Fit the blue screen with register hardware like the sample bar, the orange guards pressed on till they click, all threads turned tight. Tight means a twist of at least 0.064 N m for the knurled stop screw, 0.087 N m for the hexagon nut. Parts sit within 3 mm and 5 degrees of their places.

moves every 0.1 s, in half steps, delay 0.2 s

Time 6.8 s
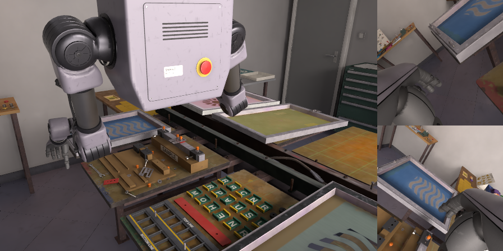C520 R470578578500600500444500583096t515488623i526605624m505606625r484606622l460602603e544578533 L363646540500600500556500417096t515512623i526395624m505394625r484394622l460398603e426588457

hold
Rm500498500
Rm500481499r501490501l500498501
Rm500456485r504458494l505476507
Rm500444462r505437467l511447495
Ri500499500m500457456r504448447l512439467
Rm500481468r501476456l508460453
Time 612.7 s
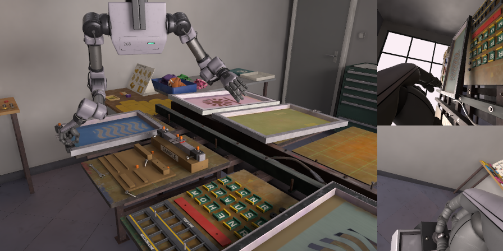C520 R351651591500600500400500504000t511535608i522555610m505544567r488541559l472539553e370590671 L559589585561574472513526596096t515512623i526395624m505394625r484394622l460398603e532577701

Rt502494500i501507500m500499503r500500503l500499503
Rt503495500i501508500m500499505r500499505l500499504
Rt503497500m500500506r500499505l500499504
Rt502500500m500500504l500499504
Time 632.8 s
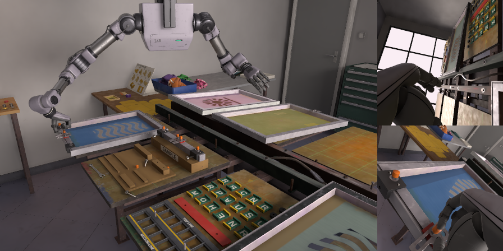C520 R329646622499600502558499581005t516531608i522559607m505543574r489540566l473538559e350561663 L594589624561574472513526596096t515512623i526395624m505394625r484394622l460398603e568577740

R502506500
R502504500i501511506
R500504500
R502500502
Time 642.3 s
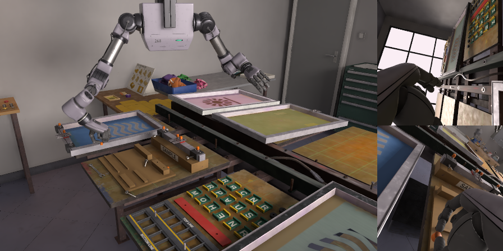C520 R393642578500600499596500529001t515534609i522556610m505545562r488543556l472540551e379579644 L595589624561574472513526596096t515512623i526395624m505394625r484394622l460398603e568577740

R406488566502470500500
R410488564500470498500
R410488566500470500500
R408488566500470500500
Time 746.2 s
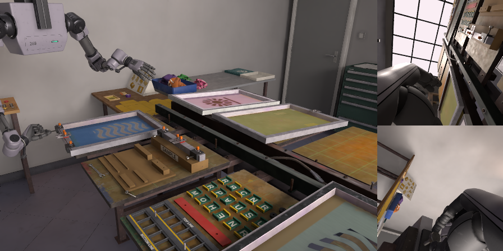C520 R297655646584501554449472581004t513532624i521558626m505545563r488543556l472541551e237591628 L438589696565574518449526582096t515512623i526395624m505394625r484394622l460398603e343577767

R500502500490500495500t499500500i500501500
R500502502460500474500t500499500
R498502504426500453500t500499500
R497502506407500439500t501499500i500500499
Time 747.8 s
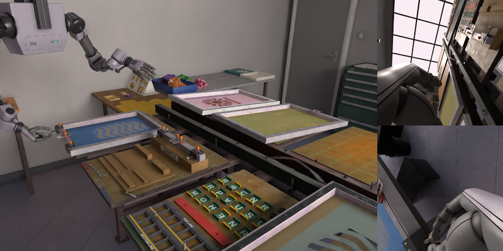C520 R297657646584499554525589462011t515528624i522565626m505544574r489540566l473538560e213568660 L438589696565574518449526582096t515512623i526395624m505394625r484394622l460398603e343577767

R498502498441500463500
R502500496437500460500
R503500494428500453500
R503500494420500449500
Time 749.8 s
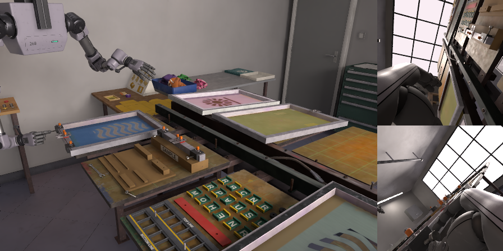C520 R298657645584499554553476418005t515532624i522561626m505544574r489540566l473538560e234589637 L438589696565574518449526582096t515512623i526395624m505394625r484394622l460398603e343577767

R496502504572500547500m500500497r500500497
R498502504566500544500m500500497r500500497l500500498
R498500504560500542500i499486495m500500497l500500498
R496500504555502537500m500500497r500500497l500500498
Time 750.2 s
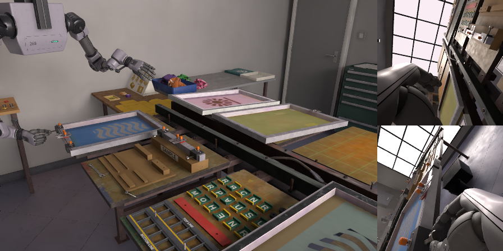C520 R298657646584498555551536422003t514533623i521559625m505544571r489540563l473538557e218578648 L438589696565574518449526582096t515512623i526395624m505394625r484394622l460398603e343577767

R498500504553502535500m500500497r500500497l500500498
R498500504553500535500
R498500502557500537500m500500497r500501497l500501498
R498500502561500540500
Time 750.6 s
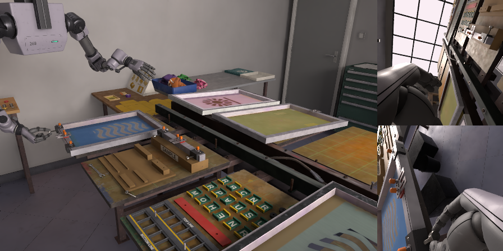C520 R297657646584499554537574444003t514533623i521559625m505544567r489540559l473538554e213570655 L438589696565574518449526582096t515512623i526395624m505394625r484394622l460398603e343577767

R498500502566500544500
R498498502578500551500m500501498r500501499l500501498
R498498502589500558500
R498498500595500561500
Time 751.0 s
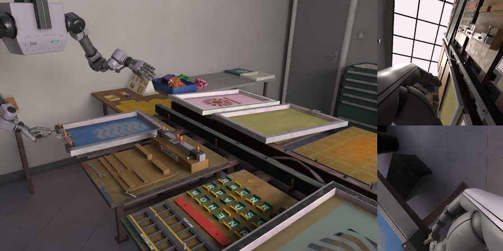C520 R297657647585499553512598483003t514533624i521558625m505544564r488541557l473539553e214568660 L438589696565574518449526582096t515512623i526395624m505394625r484394622l460398603e343577767

R500498500597500563500
R500498500599498563500
R500498498601498563500
R500498498599498561500
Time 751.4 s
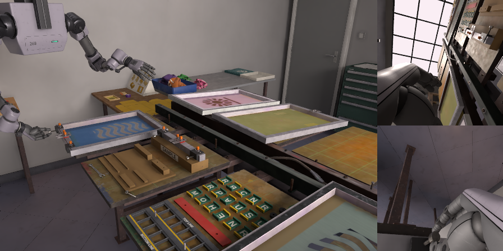C520 R297656647585500553471583547004t514532624i521557625m505545563r488542556l472540551e218575653 L438589696565574518449526582096t515512623i526395624m505394625r484394622l460398603e343577767

R500498498599500561500
R500498496597500561500t505513496i499489495r500501500l500501500
R500498496595500559500
R502500496565498540500t506514496
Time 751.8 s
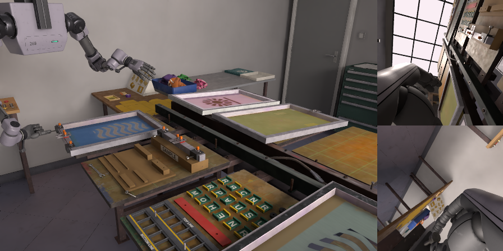C520 R297655647585501553448516584004t513532624i521557625m505545563r488542556l472540551e227586637 L438589696565574518449526582096t515512623i526395624m505394625r484394622l460398603e343577767

R500500498529500517500
hold
hold
R498502500496500498500t504511497i499490496
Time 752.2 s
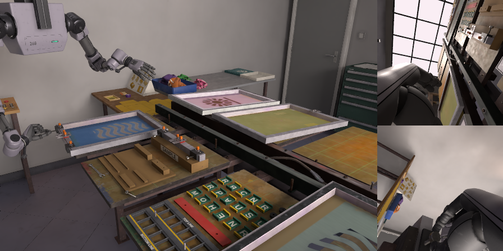C520 R298655646584501554449472581004t514533623i521558625m505545563r488543556l472540551e238591628 L438589696565574518449526582096t515512623i526395624m505394625r484394622l460398603e343577767

R498502502489500493500t502504499i500496499
R496502502458500474500t500499500i500501500
R496502504424502451500
R497502506405502439500t500499500
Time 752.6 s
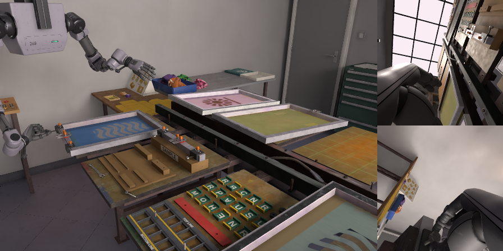C520 R298655646584501554447479582005t514532624i521559625m505545563r488543556l472540551e237591629 L438589696565574518449526582096t515512623i526395624m505394625r484394622l460398603e343577767

R500502504401502437500i500501500
R500502502399500437500t500499500i500503500
R500504502401500437500
R502504502400502435500t500499499
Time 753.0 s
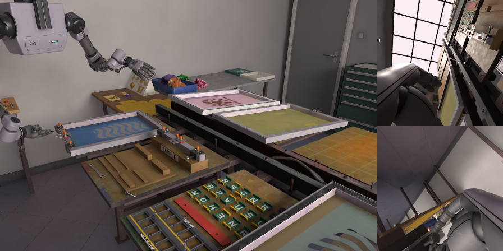C520 R297656647584500554455554571008t514529624i522560625m505545563r488543556l472540551e224584640 L438589696565574518449526582096t515512623i526395624m505394625r484394622l460398603e343577767

R502504500402502435500
R500502498405502439500
R500502498409504443500t500500501i500502500m500499504r500498504l500499503
R500502500418504448500t501501501m500498507r500499505l501498505
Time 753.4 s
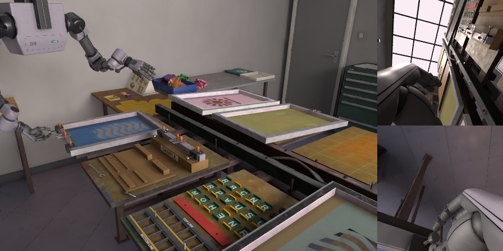C520 R297656647584499554492599515010t514528623i522562625m505545563r488543556l472540551e217573656 L438589696565574518449526582096t515512623i526395624m505394625r484394622l460398603e343577767

R500504500430502455500t501500501m500498508r500499505l501498506
R500504498437502460500m500500506r500499505l500498505
R500504498439502462500i500501500m500501504r500499505
R500502498441502463500m500501503r500499504l500500502
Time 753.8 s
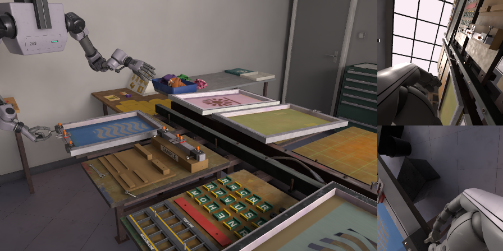C520 R297657647584499554526589462010t514528624i522564625m505543570r488542561l473538556e213568660 L438589696565574518449526582096t515512623i526395624m505394625r484394622l460398603e343577767

R500502496441500463500
R500500496435500460500l500500501
R502498496428500453500
R503498494418502448500
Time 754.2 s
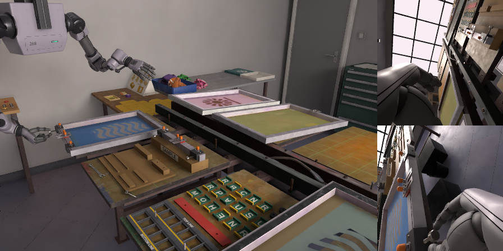C520 R297657646584499554546556430011t514528624i522565625m505544574r489540566l473538559e213572653 L438589696565574518449526582096t515512623i526395624m505394625r484394622l460398603e343577767

R505498492415502444500
R502498496415500444500
R504498498434500456500
R504498500466500477500
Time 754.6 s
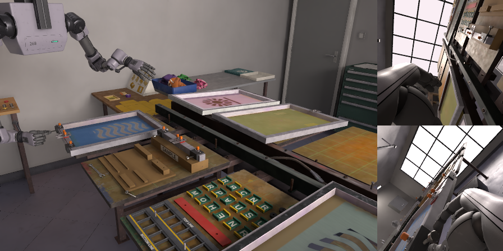C520 R298657645584500554554492416011t514528624i522565625m505544574r489540566l473538559e224583644 L438589696565574518449526582096t515512623i526395624m505394625r484394622l460398603e343577767

hold
R498498504
hold
hold
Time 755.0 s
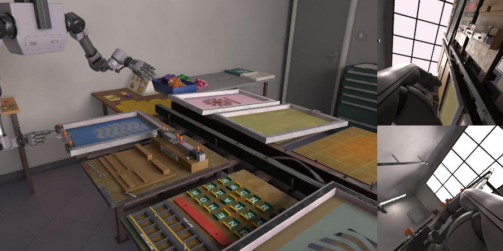C520 R298657645584500554550466421011t514528624i522565625m505544574r489540566l473538559e236590636 L438589696565574518449526582096t515512623i526395624m505394625r484394622l460398603e343577767

Rt501503500i500498500
Rt501505500i500497500
R500500500502498502500
R500500500504498502500t500504500i500497500
R500500500506500505500t500499500i500497500
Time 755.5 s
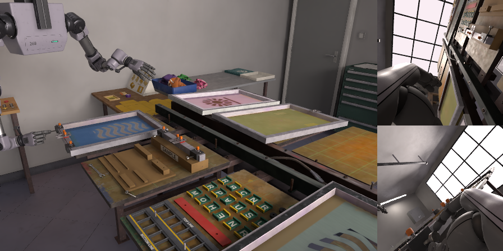C520 R298657645584500554551466421007t515531624i522563625m505544574r489540566l473538559e236590636 L438589696565574518449526582096t515512623i526395624m505394625r484394622l460398603e343577767

R502500500513502507500i500497501
R500500502536500521500
R500502504559500537500t501508498i500496498
R498500504570500547500t501515496i499490495m500500497r500500497l500500498
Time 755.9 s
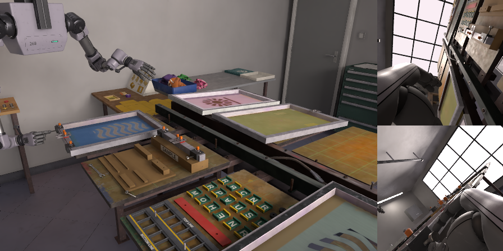C520 R298657645584499554552474419007t515530625i522560626m505544574r489540566l473538559e234589637 L438589696565574518449526582096t515512623i526395624m505394625r484394622l460398603e343577767

R498500502568500544500t502519494i499485493
R498500502564500542500t502516495m500500497r500500497l500500497
R498500502559500539500m500500497r500500497
R498500502555502537500t505515495m500500497l500500498
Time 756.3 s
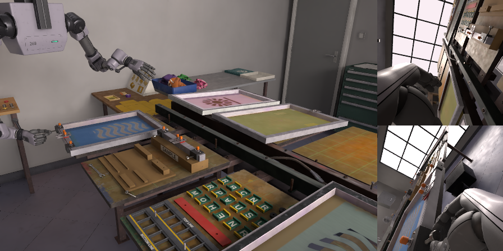C520 R298657646584499555552531421003t513534624i522559625m505544571r489540563l473538558e219579647 L438589696565574518449526582096t515512623i526395624m505394625r484394622l460398603e343577767

R498500502553502535500m500500497r500500497l500500498
R498500502549500533500m500500497r500501497l500500498
R498500502549500533500t504513496i499487495m500500497l500500498
R500500502557500535500t504515495i499485494m500500497r500501497l500501498
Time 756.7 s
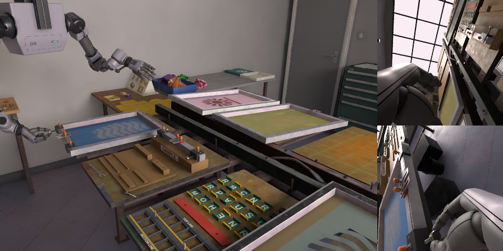C520 R298657646584499554539570440002t513534624i522559625m505544568r489540560l473538555e213571654 L438589696565574518449526582096t515512623i526395624m505394625r484394622l460398603e343577767

R498500502563500540500m500500497l500501498
R498500502572500547500r500501498l500501498
R498500502578500551500t505515495m500501498
R500498502587500558500
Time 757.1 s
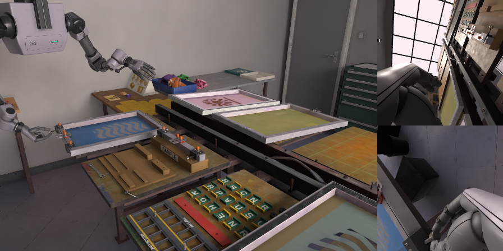C520 R297656647584498554518595475002t513534624i522559625m505544564r488542557l473538553e213568660 L438589696565574518449526582096t515512623i526395624m505394625r484394622l460398603e343577767

R500498502595500563500r500501500l500501499
R500498500599500563500
R500498500601498563500
R500498500603498564500
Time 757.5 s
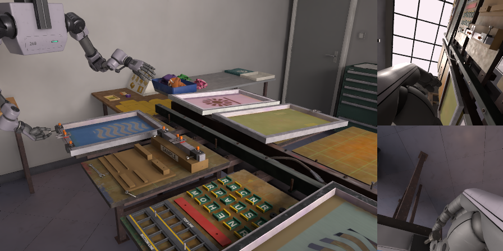C520 R297656647585500552478591536003t514534624i521559625m505545563r488543556l472539551e217573656 L438589696565574518449526582096t515512623i526395624m505394625r484394622l460398603e343577767

R500498500603498564500
R500498500599498561500
R500498498591498557500t506517495i499487495l500501500
R500500498561498538500
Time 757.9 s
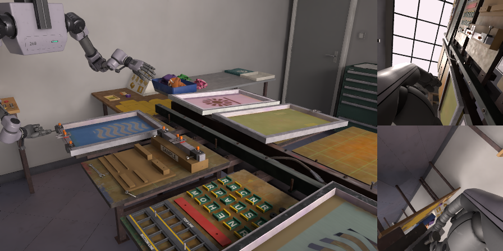C520 R298655647585501553449529581004t513533624i521558625m505545563r488543556l472540551e225584639 L438589696565574518449526582096t515512623i526395624m505394625r484394622l460398603e343577767

R500500500527500516500
hold
hold
R498502502498500498500t504513496i499490496
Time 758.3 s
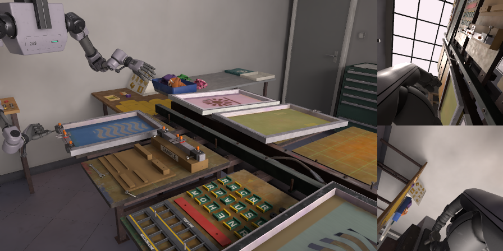C520 R298655646584501554447488584003t513533624i521558625m505545563r488543556l472541551e234590631 L438589696565574518449526582096t515512623i526395624m505394625r484394622l460398603e343577767

R498502502489500491500t502504499i500497499
R496504504455502470500t500499500i500501500
R495504506420502449500
R497502506401502437500i500501500
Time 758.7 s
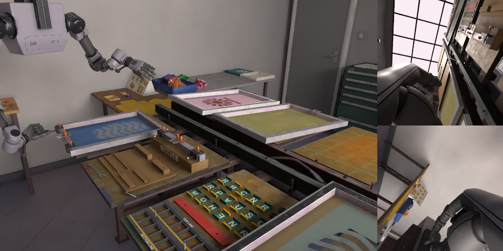C520 R298655646584501554446495584004t513532624i522559625m505545563r488543556l472541551e234590631 L438589696565574518449526582096t515512623i526395624m505394625r484394622l460398603e343577767

R500502502396502432500t500501499i500502500
R500502502392502430500t500500499i500503500
R500504502394502432500
R502504500392502432500t500499500
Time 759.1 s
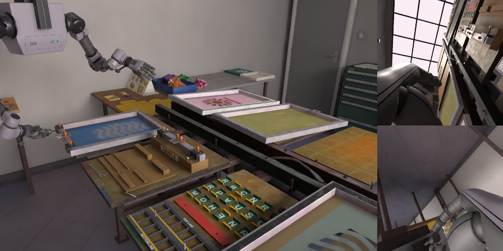C520 R297656647585500553462570561008t513529624i522560625m505545563r488543556l472541551e222581644 L438589696565574518449526582096t515512623i526395624m505394625r484394622l460398603e343577767

R502502498396502434500
R500502498407502441500m500500501
R498504498422502453500t501500500i500501500m500499505r500498504l500498504
R498504496434502458500m500500506r500499505l501497505
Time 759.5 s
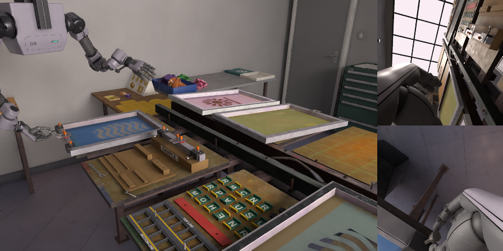C520 R298656647584499554505600495010t513528624i522562625m505545563r488543556l472541551e216570659 L438589696565574518449526582096t515512623i526395624m505394625r484394622l460398603e343577767

R498502498454502472500i500502500m500500506r500499505l501498506
Ri500501501m500500506r500499505l500499505
R500500500496502498500t501500501i500501501m500499505r500499505
Rt501500500m500499504r500499504l500500502
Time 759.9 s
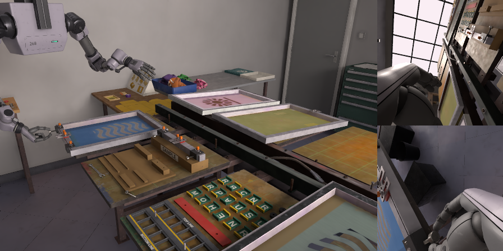C520 R297657646584499554528586457010t514528624i522564625m505544569r488542561l473538556e213568659 L438589696565574518449526582096t515512623i526395624m505394625r484394622l460398603e343577767

Rt501500500
Rt500502500i500498500
Rt500505500i499494500
R500500500500500502500
Rt500505500i499494500
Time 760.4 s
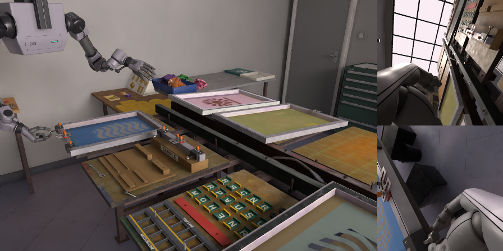C520 R297657647584499554528586457009t515529624i522564626m505543574r489540566l473538559e213568659 L438589696565574518449526582096t515512623i526395624m505394625r484394622l460398603e343577767

R500500500502502502500t500499500i499495500
R500500498506502503500t501506498i500493497
R500500500511500507500t502513496i499487495m500500497r500500497l500500498
R500500500519498512500t502515495i499487494
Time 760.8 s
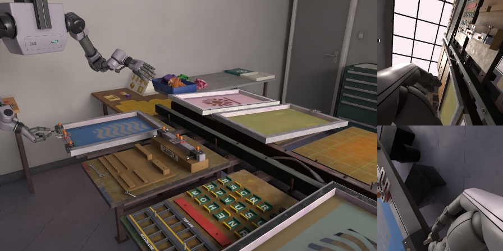C520 R297657646585500553527587458006t515530625i521559627m505543574r489540566l473538559e213568659 L438589696565574518449526582096t515512623i526395624m505394625r484394622l460398603e343577767

R500498502527500516500t501509498i499493497m500500497r500500497l500500497
R500500500530500519500t502508498m500500497r500500497
R498500500530500521500m500500497l500500498
R498500500530500521500m500500497r500500497l500500498
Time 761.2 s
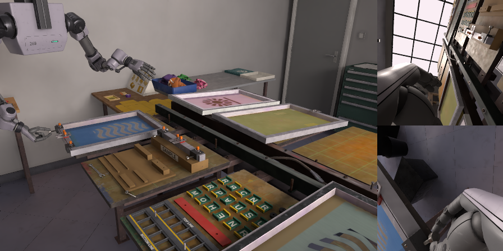C520 R297657647585500553518594471003t513532624i521558626m505543571r489540563l473538557e214568661 L438589696565574518449526582096t515512623i526395624m505394625r484394622l460398603e343577767

R500500500530500519500t504509498i499492498m500500497r500501497l500500498
R500500500521500514500i499492497m500500497l500501498
Rt504511497i499490497m500500497r500501497l500501498
Rt505513496i499489496m500500497l500501498
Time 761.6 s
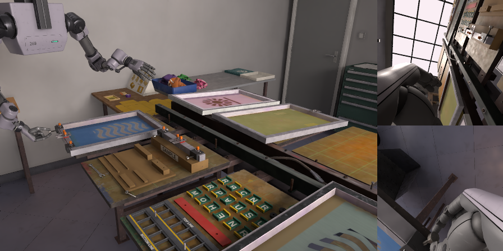C520 R297657647585500553505600492003t513532624i521557625m505543567r488541559l473538554e215569661 L438589696565574518449526582096t515512623i526395624m505394625r484394622l460398603e343577767

Rt505515495i499488495m500501498r500501498l500501498
R500500500502500500500t506517494i499485493m500501498
R500498500515500507500t506517494m500501499r500501499l500501499
R500498500531500517500m500501499
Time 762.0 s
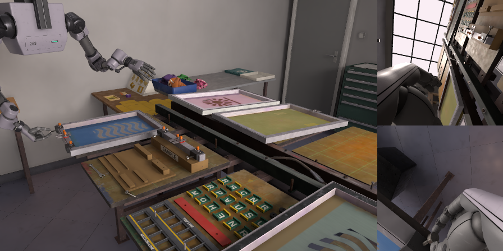C520 R297657647585501553503600494003t513533624i521557625m505544564r488542556l472539552e215569661 L438589696565574518449526582096t515512623i526395624m505394625r484394622l460398603e343577767

R500498498538500524500
R500498498540500526500
R500498498528500519500
hold
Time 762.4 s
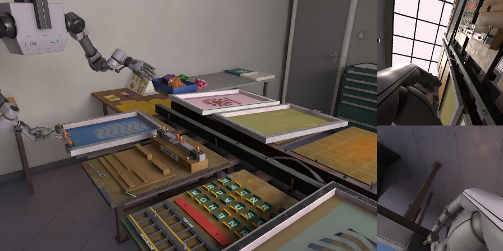C520 R297656647585500553491599514002t512534623i521557625m505545563r488543556l472540551e216571659 L438589696565574518449526582096t515512623i526395624m505394625r484394622l460398603e343577767

Rt509516495
hold
R500500498502500500500
R502500498515500507500
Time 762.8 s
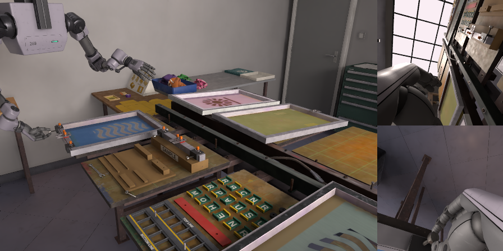C520 R297656647585500553485596523002t511534623i521557625m505545563r488543556l472540551e216572657 L438589696565574518449526582096t515512623i526395624m505394625r484394622l460398603e343577767

R502498498530500519500
R502498498538500526500
R502498498540498526500
R502500498529498517500
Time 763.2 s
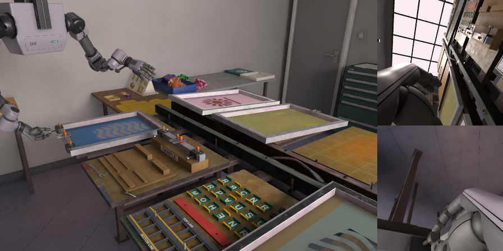C520 R297656647585500553478591536002t512534623i521556625m505545563r488543556l472540551e217574655 L438589696565574518449526582096t515512623i526395624m505394625r484394622l460398603e343577767

R502502496513500507500
hold
R502502496
Rt507514496i499490496
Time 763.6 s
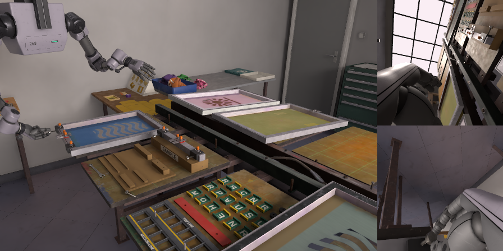C520 R297656647585500553469581550001t513534624i521554624m505545563r488543556l472540551e219577650 L438589696565574518449526582096t515512623i526395624m505394625r484394622l460398603e343577767

R505500494t503506499i500496499
R507500493494500497500t500499500i500501500
R507500495475500486500
R506502499454500472500
R504502500443500463500t501499500i500500499
R502502498441500463500t500498500i500501500
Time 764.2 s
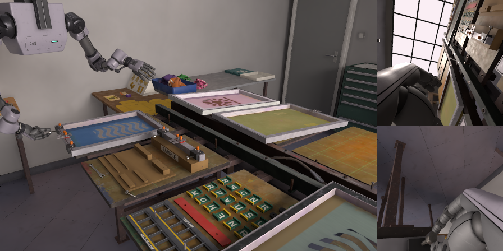C520 R297656646585500553472585544004t512532624i521557625m505545563r488543556l472540551e218576651 L438589696565574518449526582096t515512623i526395624m505394625r484394622l460398603e343577767

R500500498458502474500t500496500i500502500
R500500500t500497500
Rt500499500i500501499
R500500500500500500500i500500499
